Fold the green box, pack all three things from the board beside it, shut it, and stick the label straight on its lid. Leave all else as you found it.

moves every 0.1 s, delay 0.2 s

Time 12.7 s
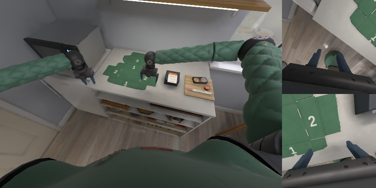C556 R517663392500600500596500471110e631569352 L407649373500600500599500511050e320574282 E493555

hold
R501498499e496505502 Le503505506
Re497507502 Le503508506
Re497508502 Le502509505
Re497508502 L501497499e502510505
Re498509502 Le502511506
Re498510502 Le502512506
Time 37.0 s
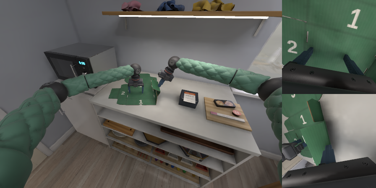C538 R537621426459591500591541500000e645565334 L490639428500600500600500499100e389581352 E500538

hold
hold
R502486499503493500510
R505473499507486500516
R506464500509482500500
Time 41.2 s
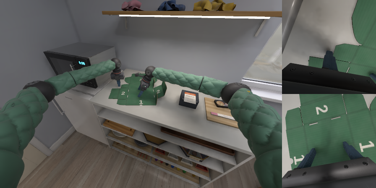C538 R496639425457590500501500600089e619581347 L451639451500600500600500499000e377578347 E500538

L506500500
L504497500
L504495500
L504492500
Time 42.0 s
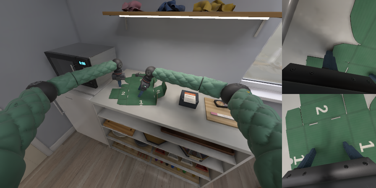C538 R496639426457590500501500600089e619581347 L453637452500600500600500499000e379577348 E500538

L515476499
L521477499
L527479499500500499500e521493511
L533484499500500496500e522496511
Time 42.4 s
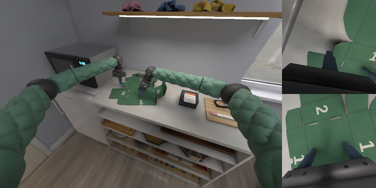C538 R496639426457590500501500600089e620581347 L456629452500600500600500499000e382573350 E500538

L538490499500500491500
L539500499500500486500
L538506500500500482500
R500511498 L535513499500500481500
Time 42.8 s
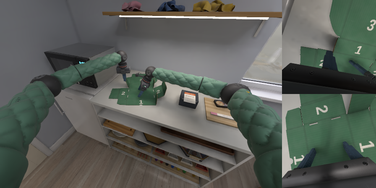C538 R496638426457590500501500600089e619581347 L471623452511599500599489500000e386574352 E500538

L530519499500500480500
L524522499500500480500e505533494
L517521499500500482500
L510516499501499488500
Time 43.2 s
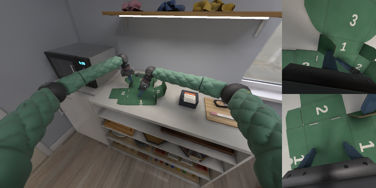C538 R496638426457590500501500600089e619581347 L484631452537593499593463500000e388586350 E500538

L506512499
L503504499500500499500
L501499496500501501500
L490489483500500505500
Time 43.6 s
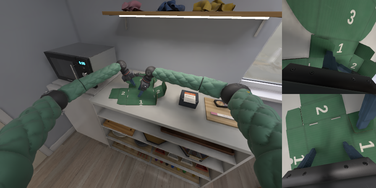C538 R496638426457590500501500600089e619581347 L487636452547588500588453500000e387592348 E500538

L479481467500500509500
L471480457500500512500e468483489
L469487454500500513500e467485486
L468495454499500513500e468488484
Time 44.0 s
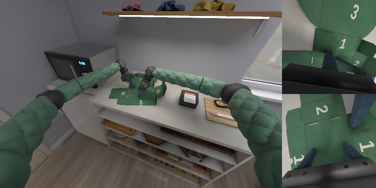C538 R496638426457590500501500600089e619581347 L481631443539592500592461500000e376587344 E500538

L468500454499500512500e470491483
L467502453499500512500
L467502453499500512500
L467502453499501512500
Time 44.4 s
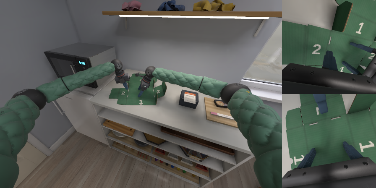C538 R496638426457590500501500600089e619581347 L468630424523597501597477500000e361582336 E500538

L469503455499501512500
L473508461499500511500
L479513470499500509500
L489517482499500505500e495502495
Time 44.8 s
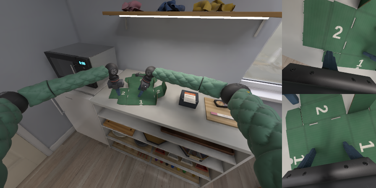C538 R496638426457590500501500600089e619581348 L455631406506600500600494499000e350580328 E500538

L496518492
L503512498
L507507499
L508502499
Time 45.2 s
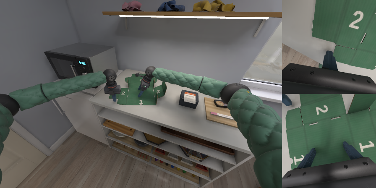C538 R496638426457590500501500600089e619581348 L450638400500600500600500500000e348581326 E500538

L506499499
L504497500
L504495499
L504492499
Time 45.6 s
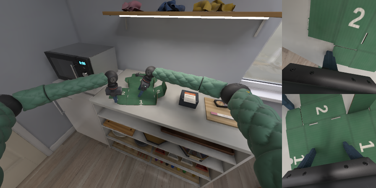C538 R497638426457590500501500600089e620581348 L452640399500600499600500500000e349581327 E500538

L504489499
L506486499
L507483499
L511479500
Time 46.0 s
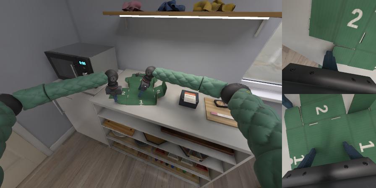C538 R497638426457590500501500600089e620581348 L453637399500600499600500500000e350580327 E500538

L515477500
L521477500
L527479500
L533484500501500495500e518499515
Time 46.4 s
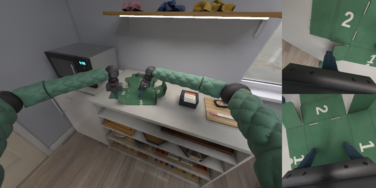C538 R497638426457590500501500600089e620581348 L456628400499600499600501500000e353577331 E500538

L537491500501500491500
L538500500501500486500
L538509500500500483500
L536518500500500481500
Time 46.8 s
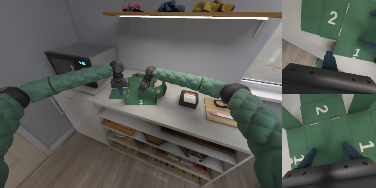C538 R496638427457590500501500600089e619581348 L469622400508600500600492500000e357578335 E500538

L533521499500500480500
L524522499501500480500
L517521499501500481500e495530485
L510516499501500488500
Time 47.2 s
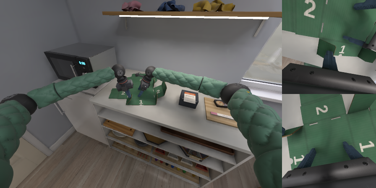C538 R496638426457590500501500600089e619581348 L483629399534594499594466500000e358591331 E500538

L507510499500500495500
L505506499
hold
L501499500
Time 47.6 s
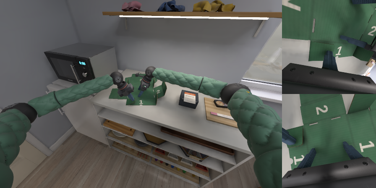C538 R496639426457590500501500600089e619581348 L487636399547588499588453500000e357596328 E500538

hold
L499496500500500501500
L490481500500500504500
L480464502500500508500
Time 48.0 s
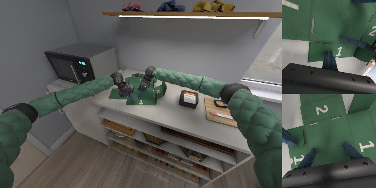C538 R496638426457590500501500600089e619581348 L487636399547588499588453500000e357596329 E500538

L470458507500500510500
L464465512500500511500
L458479518500500511500e495476503
L455493521500500511500e495481501
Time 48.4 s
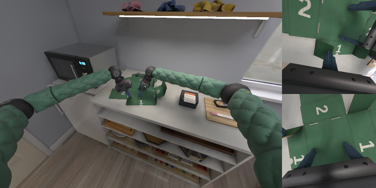C538 R496638426457590500501500600089e619581348 L477623402537593500593463500000e354586330 E500538

L454504523500500511500
L453511524500500511500
L453516524500500511500
L454516524500500511500
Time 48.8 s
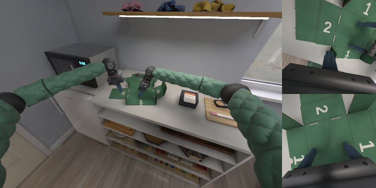C538 R496638426457590500501500600089e619581348 L459621411523597500597477500000e351579329 E500538

L455516524500500511500
L458516523501500510500e503496504
Re494503502 L465520519501500509500
L476521513500500506500
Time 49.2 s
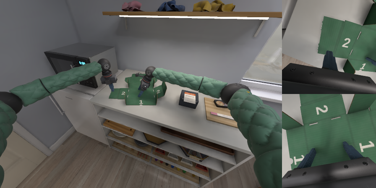C538 R496638426457590500501500600089e619581348 L439629421508600499600492500000e350578328 E500538

L488521506500500504500
L497518502
L504512500
L507505500
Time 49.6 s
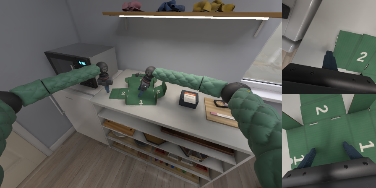C538 R496638426457590500501500600089e620580348 L430637426500600499600500500000e350579328 E500538

L509501499
L508499499
L506497499
L504495499
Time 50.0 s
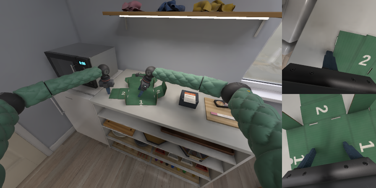C538 R496638426457590500501500600089e620580348 L433640426500600500600500500000e352580329 E500538

L504492499
L504489499
L505488499
L506487499
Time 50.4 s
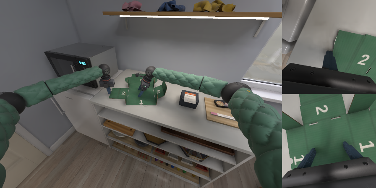C538 R497638426457590500501500600089e620580348 L433638426499600500600501500000e352579329 E500538

L508485499
L510483499
L513482499
L517482499
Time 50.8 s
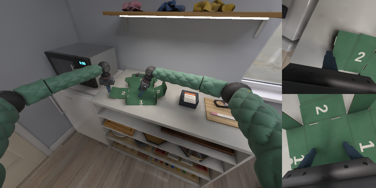C538 R497638426457590500501500600089e620580348 L434633426499600500600501500000e353578330 E500538

L523482500e514494513
L529484500
L536489500
L539497500
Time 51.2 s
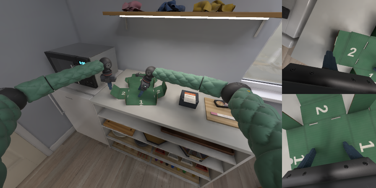C538 R497638426457590500501500600089e620580348 L440625426499600500600501500000e356574334 E500538

L539504499
L531507499500500498500
L509510499501500492500
L486514499501500485500
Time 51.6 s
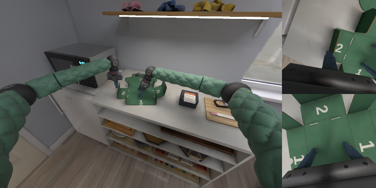C538 R496638426457590500501500600089e619580348 L455625426500600500600500500000e364576339 E500538

L474520498500500481500e473523474
L477523499500500479500e476524474
L489522500500500480500
L500516500500500482500
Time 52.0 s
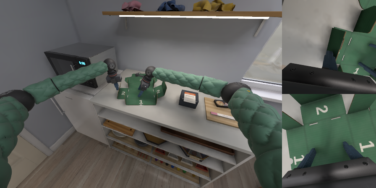C538 R496638426457590500501500600089e620580348 L450631426520598500598480500000e354584330 E500538

L508505499500500488500
L510493499
L514483499
L517477499
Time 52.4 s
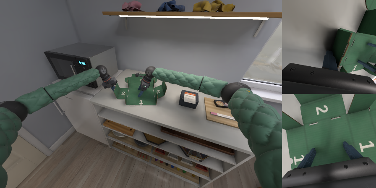C538 R497639426457590500501500600089e620580348 L450637426541591499591459500000e351590325 E500538

L519476499
L520477499
L522479499
L523481499
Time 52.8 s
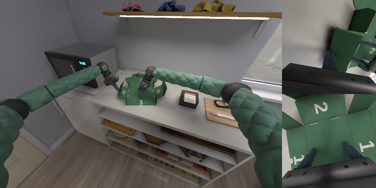C538 R497639426457590500501500600089e620580348 L455628426541591499591459500000e354587329 E500538

L523486499
L520490499e513498511
L513495499e510497509
L506498499e507499506
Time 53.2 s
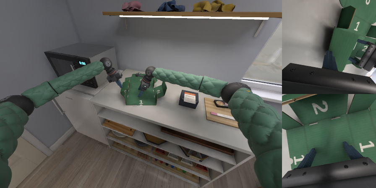C538 R496639426457590500501500600089e620580348 L463622426541591499591459500000e358585333 E500538

Le505503503
hold
hold
L495480496502504505500
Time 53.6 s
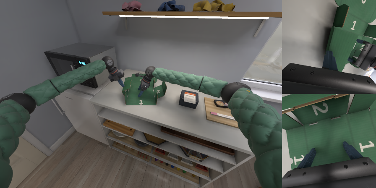C538 R496638426457590500501500600089e619580348 L465621426541591500591459500000e358585333 E500538

L489460493503509510500
L489455489505512512500
L494466485505514511510
L498480486505516509508e503485505
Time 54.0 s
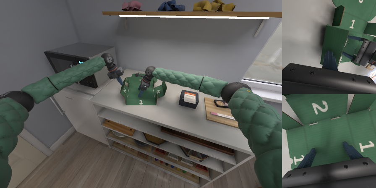C538 R496638426457590500501500600089e620580348 L462611424533594499594467491000e357577334 E500538

L501489489506517507510e504489505
L503496489506517506500e504495504
L504498487506517506505e503496503
L505500487506517506500
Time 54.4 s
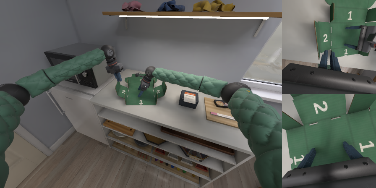C538 R496638426457590500501500600089e619580348 L461604418521598502591481464010e357572335 E500538

L506500487506517506504
L506500487506517506500
L506500486506517506504
L505500486506517506500
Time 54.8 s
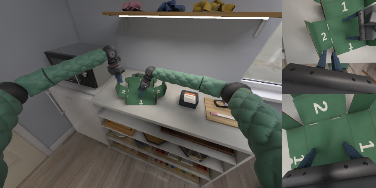C538 R496638426457590500501500600089e619580348 L463604414514599506583491444017e356570335 E500538

L506500486506517506504
L506500487506517506500
L507501486506517506504
L507502487506517506500
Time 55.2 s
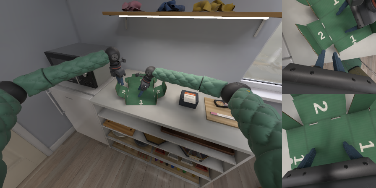C538 R496638426457590500501500600089e619580348 L465604408508599512566504425025e356569335 E500538

L507503488506517506518e502497502
L506505491506517506500e502497502
L506506493506517506525
L506507494506517506500
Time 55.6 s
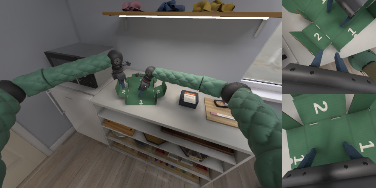C538 R496638426457590500501500600089e619580348 L468606403503598520542517411047e355567334 E500538

L506508495506517506528
L506509496506517506500
L505510497506516506517
L505517497505515505500
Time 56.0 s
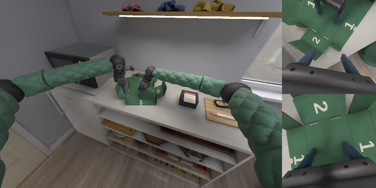C538 R496638426457590500501500600089e619580348 L470610401501596528518528406095e355567335 E500538

L505523498504512504500
L504528500
L503529501501502501500e505513502
L501518505
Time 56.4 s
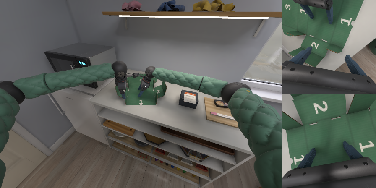C538 R496638426457590500501500600089e619580348 L471617401500594534500534406110e355571334 E500538

L500503510
L501488515
L501481519
L501480523
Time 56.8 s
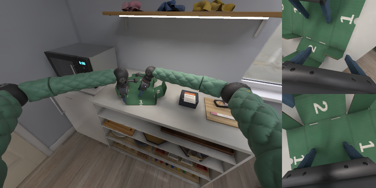C538 R496638426457590500501500600089e619580348 L472623404500594534500534406110e357572335 E500538

L501484526
L500489529
L500493531
L500499532e514499510
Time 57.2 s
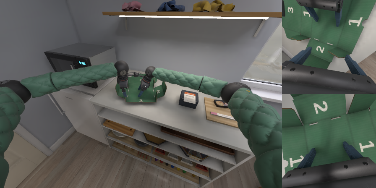C538 R496638426457590500501500600089e619580348 L472616414500594533500533406110e360569339 E500538

L500505531
L500510527
L500512522
L500513515
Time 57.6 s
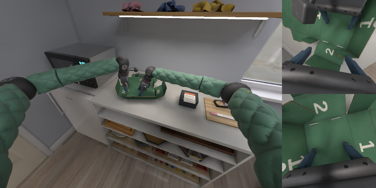C538 R496639427457590500501500600089e619580348 L472615426500595532500532405109e365568342 E500538

L500509510502500500469
L500493507501500500500
L500478509499500500460
L501478525497500500460
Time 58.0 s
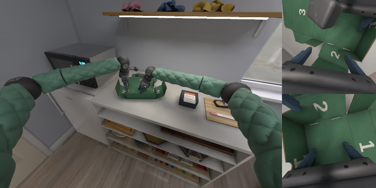C538 R496639426457590500501500600089e619580348 L472617432500595532500532405106e368569343 E500538

L501491540494500500460e532495519
L501501549493500500476e540498522
L500501551493500500474e545498523
L500504550493500500500e551501524
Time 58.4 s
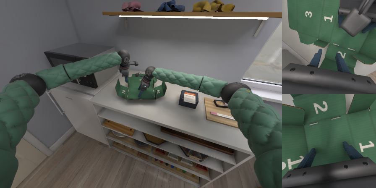C538 R496638426457590500501500600089e619580348 L472612444500597526500526403030e377565349 E500538

L500507547493500500490e553501522
L501521533495500500500
L500535517
L499540505
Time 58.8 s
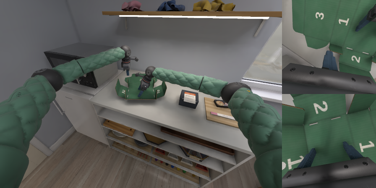C538 R496638426457590500501500600089e619580348 L472614464501599515500515401000e394565356 E500538

L498533498
L499518493502500500500
L500505489504500500500
L500489485507500500500
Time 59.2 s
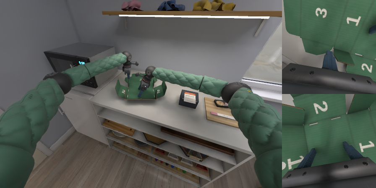C538 R496638426457590500501500600089e619580347 L472629466500599514500514401000e395572355 E500538

L501481481509500500500e480494493
L501480476509500500500
L501481472509500500500
L501485468508500500500
